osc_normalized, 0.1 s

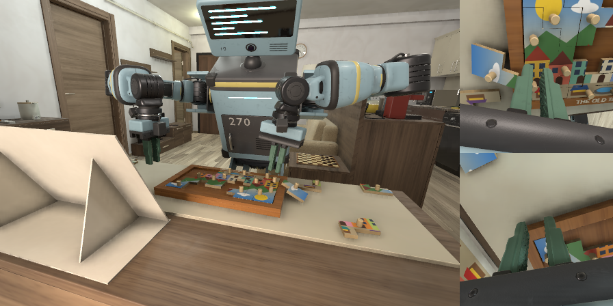R 501 -226 101, -1 -1 -100, -99 15 1, 20. L 454 133 99, -3 -12 -99, -26 -96 13, 10. Base. Camera 1049 166 296, -93 -26 -26, -27 96 2

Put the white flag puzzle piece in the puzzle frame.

[0.073, -0.143, 0.001, 0.001, 0.000, 0.118, 0.64, -0.025, 0.083, 0.005, -0.089, 0.020, 0.013, 0.67, 0.000, 0.000, 0.000]
